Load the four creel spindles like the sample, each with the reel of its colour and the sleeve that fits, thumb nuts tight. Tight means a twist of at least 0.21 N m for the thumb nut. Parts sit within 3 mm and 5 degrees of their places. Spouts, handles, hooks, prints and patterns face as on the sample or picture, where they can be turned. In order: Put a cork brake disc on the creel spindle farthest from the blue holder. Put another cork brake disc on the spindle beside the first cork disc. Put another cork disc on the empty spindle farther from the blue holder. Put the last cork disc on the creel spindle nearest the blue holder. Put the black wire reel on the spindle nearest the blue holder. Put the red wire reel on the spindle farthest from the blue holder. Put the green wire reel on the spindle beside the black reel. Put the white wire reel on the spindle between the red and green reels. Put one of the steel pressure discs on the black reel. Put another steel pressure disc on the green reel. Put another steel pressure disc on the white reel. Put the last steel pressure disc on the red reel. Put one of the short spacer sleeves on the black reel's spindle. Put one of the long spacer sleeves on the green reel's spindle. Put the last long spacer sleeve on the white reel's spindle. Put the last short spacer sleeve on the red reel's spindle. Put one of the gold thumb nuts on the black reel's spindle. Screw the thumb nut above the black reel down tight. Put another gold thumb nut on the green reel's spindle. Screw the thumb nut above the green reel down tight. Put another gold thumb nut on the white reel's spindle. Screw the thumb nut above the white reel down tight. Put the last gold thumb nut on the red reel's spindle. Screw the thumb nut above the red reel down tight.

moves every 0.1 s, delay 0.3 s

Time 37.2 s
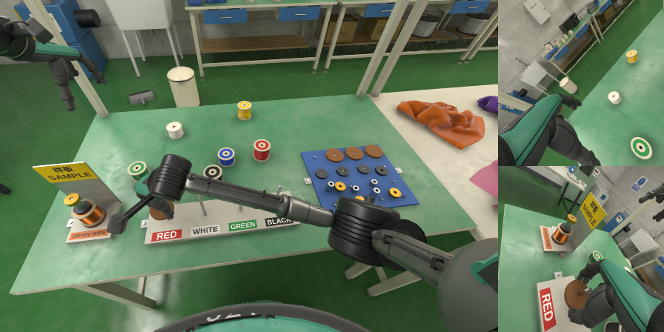C551 R449622316500600500421500561052t515513624i524579626m506581625r490542556l478542551e551586286 L404575370500600500483500401096t515512623i524395624m506394625r490460566l479461560e392552267 E492549

R499507500t503515498
hold
hold
hold
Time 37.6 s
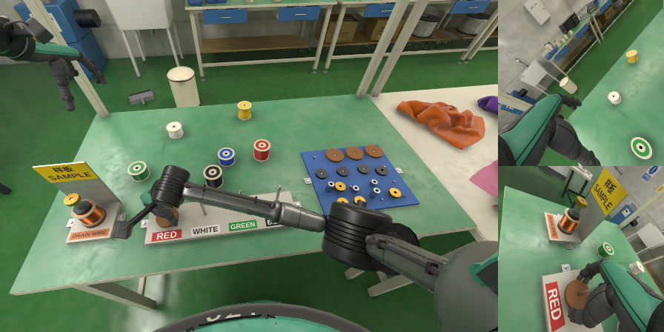C551 R449632316506600496421508561052t514513624i524579625m506581625r490542556l478542551e548587285 L404575370500600500483500401096t515512623i524395624m506394625r490460566l479461560e392552266 E492549

Rt502512499i499491499m500499500
Rt501504500i500497500
Rt500499500i500501500m500501500
Rt500499500i500501500m500502500
Rt500498500i500502500m500503500
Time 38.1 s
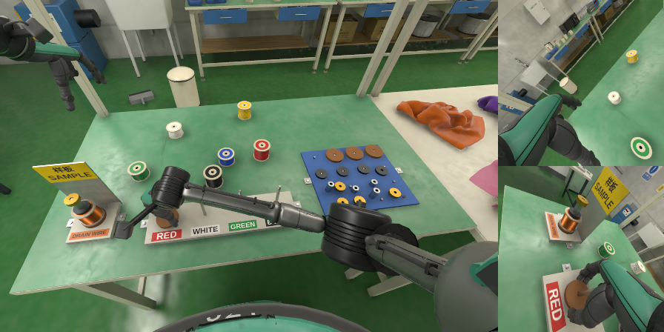C551 R448633316506600495421508561053t515512624i524579625m506581625r490542556l478542551e548587285 L404575370500600500483500401096t515512623i524395624m506394625r490460566l479461560e392552267 E492549

Rt500498500i500503500m500503500
Rt500495500i500508500m500506500r500499501l500499501
Rt500493500i499512500m500510500r501497503l500500503
Rt500495500i499512499m500510500r500498506l501498505
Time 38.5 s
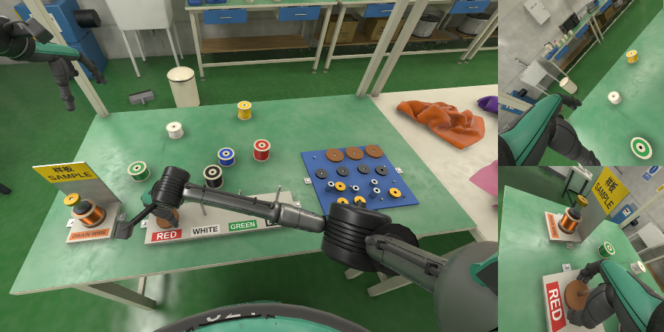C551 R448633316506600495421508561057t515509624i524580625m506583625r490542556l478542551e548587285 L404575370500600500483500401096t515512623i524395624m506394625r490460566l479461560e392552267 E492549

Ri499509499m500508500l501499503
R500498500500500500500m500506500r500500503
R501480500502500503500i500498501r500500502l501499503
R503460501505500506500i501496501m500501501r500500502e513495508
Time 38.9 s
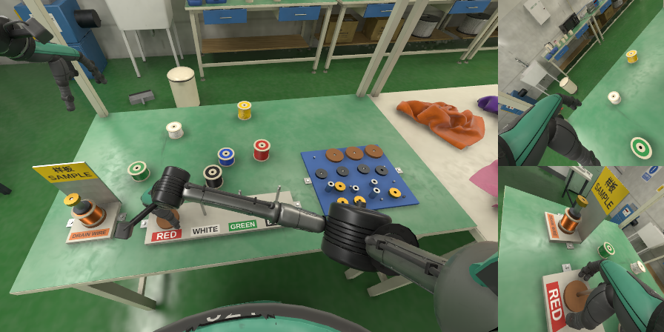C551 R448633316506600496421507561073t515504624i523592625m506591625r490540560l478540555e548587285 L404575370500600500483500401096t515512623i524395624m506394625r490460566l479461560e392552267 E492549

R508446503m500495501r500500502
R515445506502500502500m500494500r500500502l500500502
R526452511i500499500r500500502
R537463517
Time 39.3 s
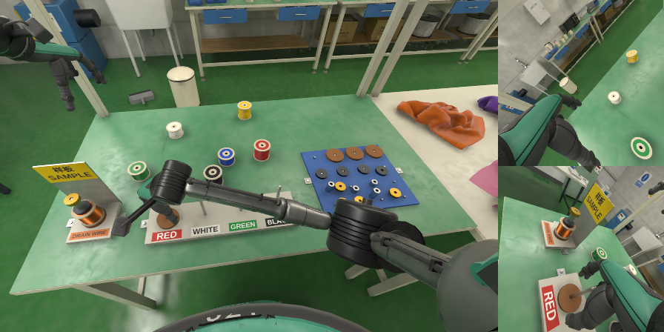C551 R449623316501600500421501561075t515503624i524591626m507596625r490540564l479539558e551586286 L404575369500600500483500401096t515512623i524395624m506394625r490460566l479461560e392552266 E492549

R547476522499499500500
R552485524
R555494525
R554499524
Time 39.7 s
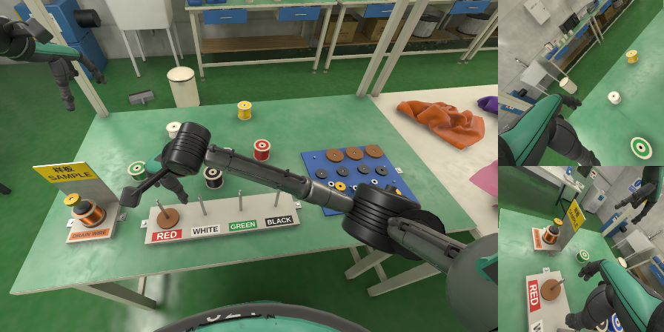C551 R463604323500600501421499561072t515503624i524590626m506590625r490540566l479539560e562582291 L404575370500600500483500401096t515512623i524395624m506394625r490460566l479461560e393552267 E492549

R554503525
R554505524e544488491
R554507525
R554508525
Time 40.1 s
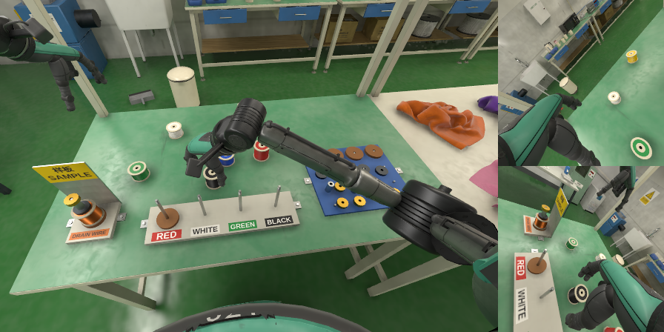C551 R482603331500600500420499560072t515503624i524590626m506590625r490540566l479539560e576580290 L404575370500600500483500401096t515512623i524395624m506394625r490460566l479461560e392552266 E492549

R553509525
R553510524
R553511524
R553512524
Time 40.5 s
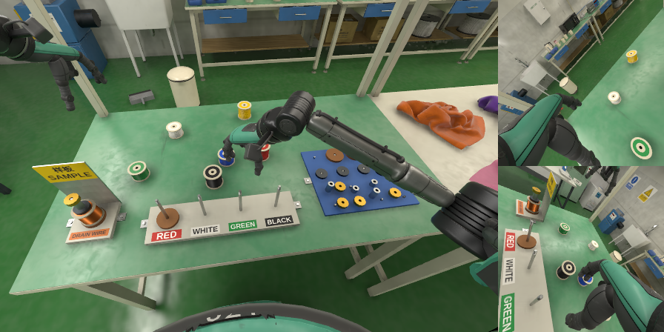C551 R504606341500600500420500560072t515503624i524590626m506590625r490540566l479539560e593575285 L404575369500600500483500401096t515512623i524395624m506394625r490460566l479461560e392552266 E492549

R553512524
R553513524
R553513524
R553514524
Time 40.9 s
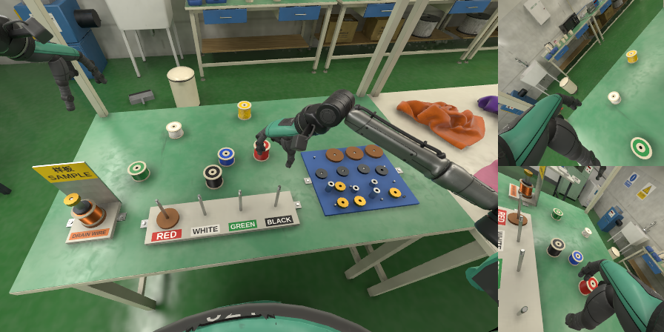C551 R525610351500600500420500560072t515503624i524590626m506590625r490540566l479539560e604570280 L404575370500600500483500401096t515512623i524395624m506394625r490460566l479461560e392552267 E492549

R553514524501499500500
R552515524
R552515524
R551517524
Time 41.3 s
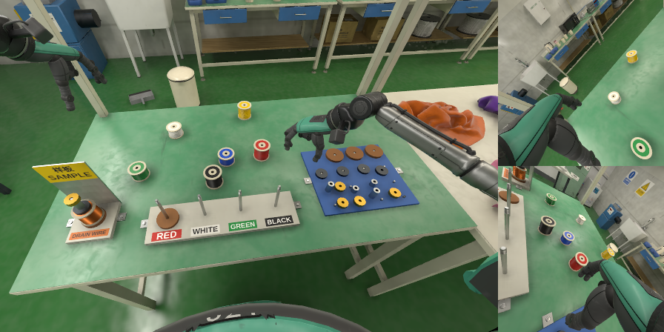C551 R546616360500600500420500560072t515503624i524590626m506590625r490540566l479539560e610567276 L404575369500600500483500401096t515512623i524395624m506394625r490460566l479461560e392552267 E492549

R549519523
R544523521
R532526515
R519526509
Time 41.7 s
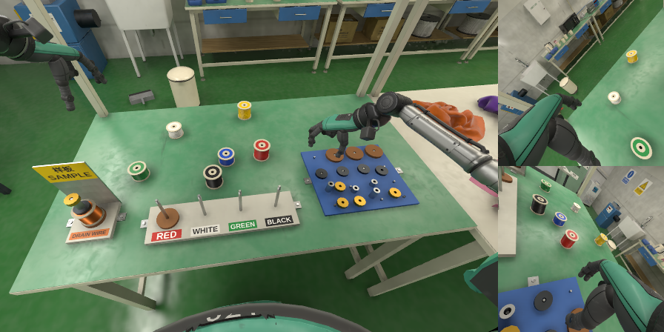C551 R567622370499600500420499559072t515503624i524590626m506590625r490540566l479539560e609566277 L404575370500600500483500401096t515512623i524395624m506394625r490460566l479461560e392552267 E492549

R507522503
R502514501
R500507499
R500503499
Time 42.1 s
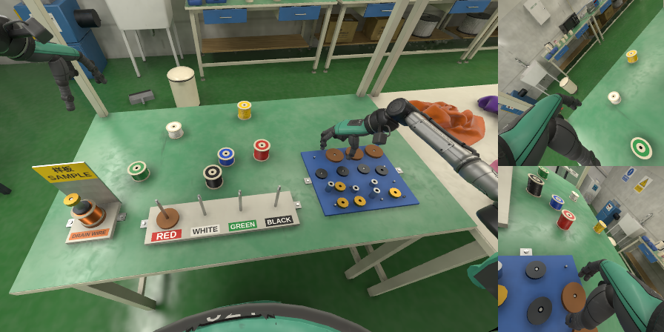C551 R578632375499600500419499559072t515503624i524590626m506590625r490540566l479539560e604569281 L404575369500600500483500401096t515512623i524395624m506394625r490460566l479461560e392552266 E492549

hold
hold
Rt500505500i500496500m500495500
hold
Ri500496500m500495500
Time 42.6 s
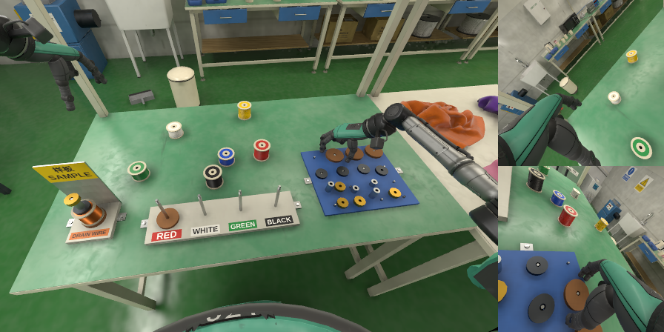C551 R579635375500600500420500559072t515503624i524590626m506590625r490540566l479539560e603570282 L404575370500600500483500401096t515512623i524395624m506394625r490460566l479461560e392552267 E492549

Rt500505500i500496500m500495500
Rt500505500i500496500m500495500
Ri500495500m500495500
Rt500505500i500495500m500495500
Rt500505500i500495500m500495500
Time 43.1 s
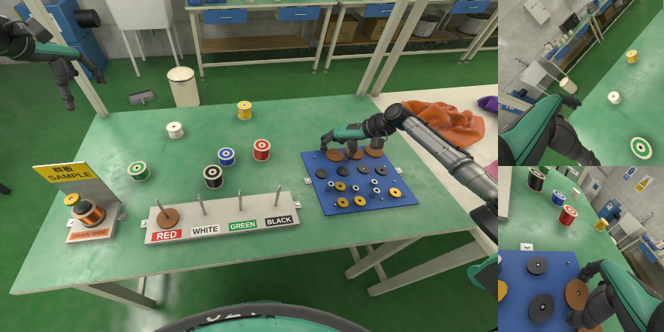C551 R579635375500600500420500559063t515507624i524586626m506585625r490540566l479539560e603570282 L404575370500600500483500401096t515512623i524395624m506394625r490460566l479461560e392552267 E492549

Ri500495500m500501500
Rt501500500i500495500m500501500
Rt501504500i500499500m500498500
Rt501510499i499496499m500495499r500501498l500500498
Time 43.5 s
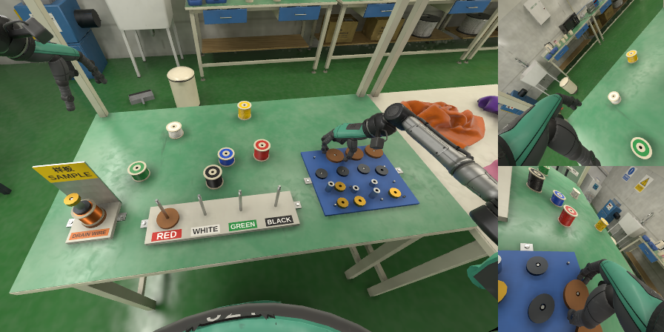C551 R579635375500600500420500559055t515510624i524580626m506580625r490540566l479539560e603570282 L404575370500600500483500401096t515512623i524395624m506394625r490460566l479461560e392552267 E492549

Rt501515499i499494499m500492499r500500497
Rt501516499i499493499l501500497
R500496500i499492500m500492499r500500497
R500488500i499492499r500500497l501501497
R493478496500499500500
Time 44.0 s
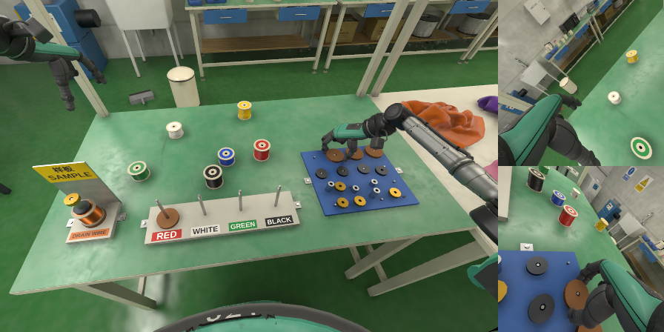C551 R579635375500600500420500559052t515512624i524580625m506579625r490540564l479539558e603570282 L404575370500600500483500401096t515512623i524395624m506394625r490460566l479461560e392552267 E492549

R481471490500498500500r500500497l500500498e515490491
R469471483500497500500t500516498l500500498e516490489
R460475478500496500500
R455479475500495500500r500501498l500501498
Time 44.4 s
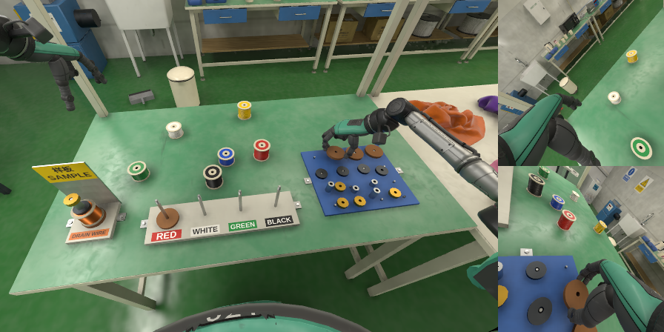C551 R577629374500600500419500559052t515512625i524579625m506579625r490540561l479540555e604569280 L404575369500600500483500401096t515512623i524395624m506394625r490460566l479461560e392552266 E492549

R452481474499495501500
R452483474499495501500
R452484474499495500500r500501499l500501499
R452485474500494500500
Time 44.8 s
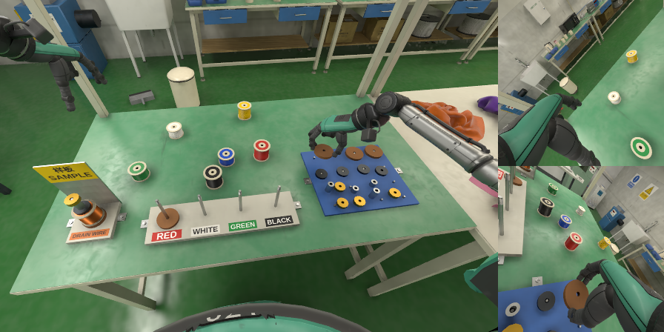C551 R561620366501600501416500554052t514512625i524579625m506579625r490540558l479540553e610566276 L404575370500600500483500401096t515512623i524395624m506394625r490460566l479461560e392552267 E492549

R452485474500494501500
R452485474500494501500r499501499
R451486474499494500500
R451486474499494500500
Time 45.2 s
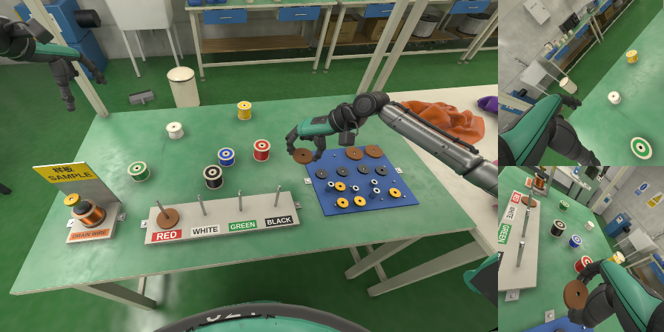C551 R541614355501600501412500548052t514512625i524579625m506579625r490541557l478541552e610566276 L404575370500600500483500401096t515512623i524395624m506394625r490460566l479461560e392552267 E492549

R451486473500494501500
R452487473500494501500
R452488473500494500500
R451488474500494500500
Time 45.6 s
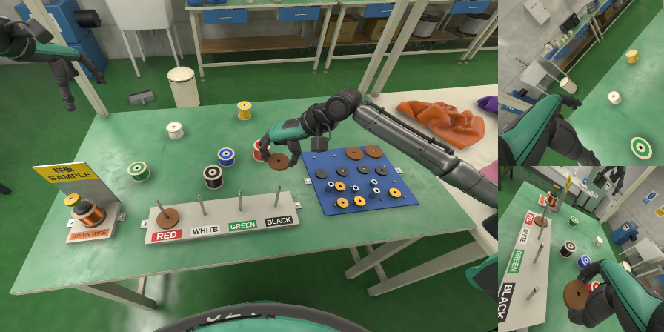C551 R522608345500600500409500541052t514512625i524579625m506579625r490542556l478541551e606569279 L404575370500600500483500401096t515512623i524395624m506394625r490460566l479461560e392552267 E492549

R450489474500494500500e472507517
R451491474500494501500e470506517
R451492473500495500500
R452496473500495500500
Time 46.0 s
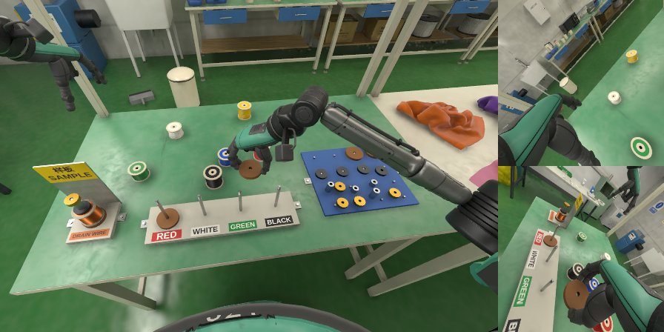C551 R502603334500600500406500533052t514512625i524579625m506579625r490542556l478541551e597573284 L404575370500600500483500401096t515512623i524395624m506394625r490460566l479461560e392552267 E492549

R454501475500496500500
R463509480500497501500
R476516486500498501500
R489517493
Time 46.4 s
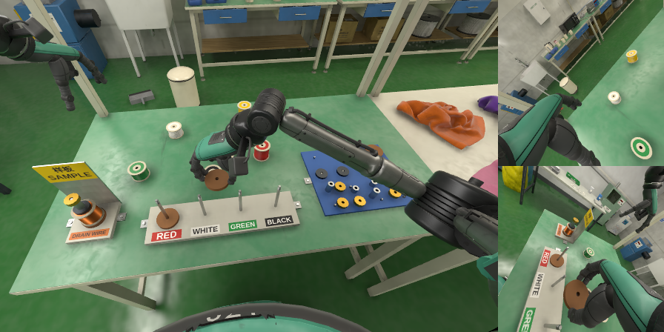C551 R483601324500600500403500526052t514512625i524579625m506579625r490542556l478541551e584575291 L404575369500600500483500401096t515512623i524395624m506394625r490460566l479461560e392552266 E492549

R496510498
R500503499500500500500
hold
R500499500
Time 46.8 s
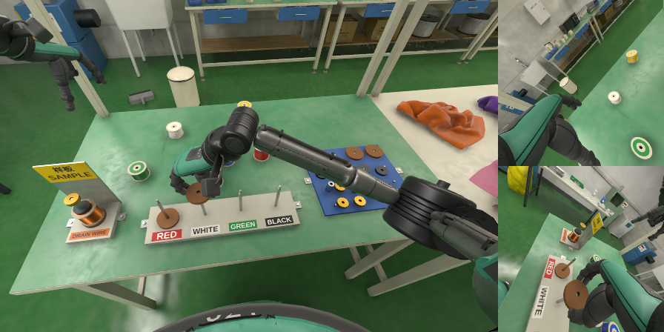C551 R474607319500600500403500524052t514512625i524579625m506579625r490542556l478541551e576579291 L404575370500600500483500401096t515512623i524395624m506394625r490460566l479461560e392552267 E492549

hold
R500501501
R500503501
R500504502
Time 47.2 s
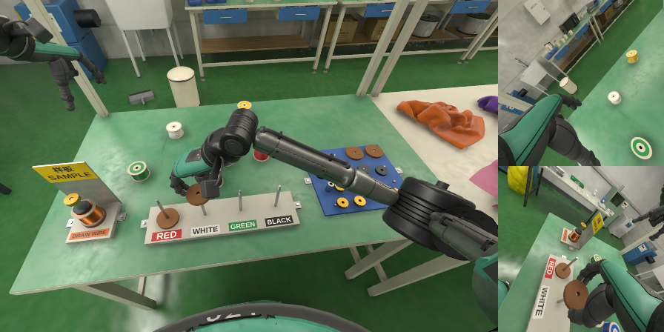C551 R474607319500600500403500524052t514512625i524579625m506579625r490542556l478541551e576579291 L404575370500600500483500401096t515512623i524395624m506394625r490460566l479461560e392552267 E492549

R499504502
R499505501500502500500
R500507500500506500500
R500507499500512500500
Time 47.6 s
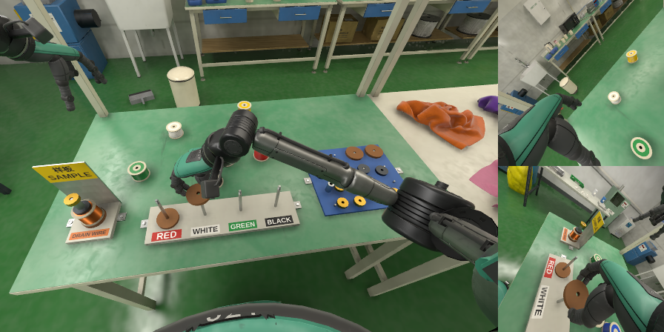C551 R474608320500600500403500524052t514512625i524579625m506579625r490542556l478541551e575579291 L404575369500600500483500401096t515512623i524395624m506394625r490460566l479461560e392552267 E492549

R501507500500517500500
R500506500500520500500
R500507500500520500500
R500511499500517500500
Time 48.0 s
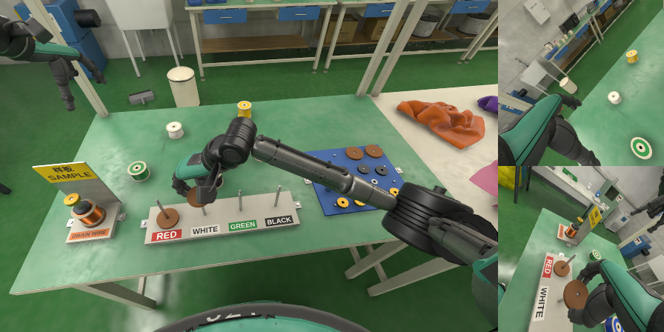C551 R473610320500600500406500534052t514512625i524579625m506579625r490542556l478541551e575581289 L404575369500600500483500401096t515512623i524395624m506394625r490460566l479461560e392552267 E492549

R500518500500514500500
R500528500500508499500
R500535500
R500535500499500497500
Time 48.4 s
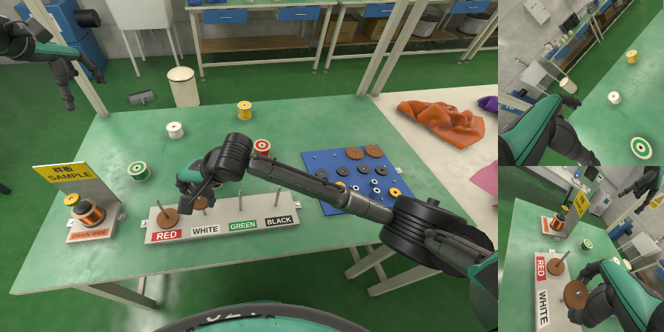C551 R474615320500600500419500559052t514512625i524579625m506579625r490542556l478541551e574585285 L404575370500600500483500401096t515512623i524395624m506394625r490460566l479461560e392552267 E492549

R499531500497500495500
R498523501497500495500
R499515501498500497500
R500507501499500499500
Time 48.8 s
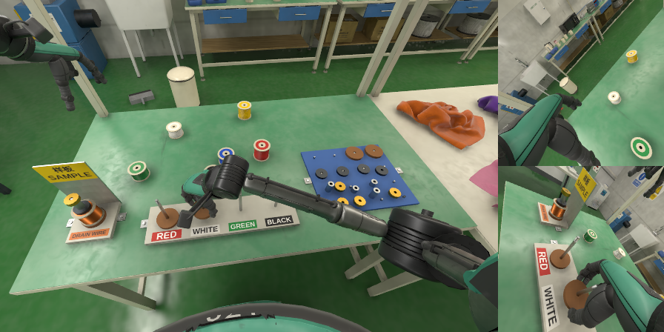C551 R474627320503600498421503561052t514512625i524579625m506579625r490542556l478541551e573588282 L404575370500600500483500401096t515512623i524395624m506394625r490460566l479461560e392552267 E492549

R500502500
hold
hold
Rt501512499i500495500m500494499
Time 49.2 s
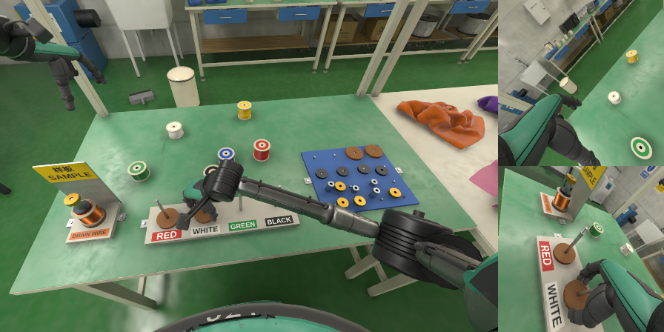C551 R473633320506600495421508561052t514512624i524579625m506579625r490542556l478541551e571589282 L404575370500600500483500401096t515512623i524395624m506394625r490460566l479461560e392552267 E492549

Rt500504500i500498500m500498500
Rt500499500i500501500m500501500
Rt500499500i500502500m500502500
Rt500499500i500503500m500503500
Rt500498500i500503500m500503500
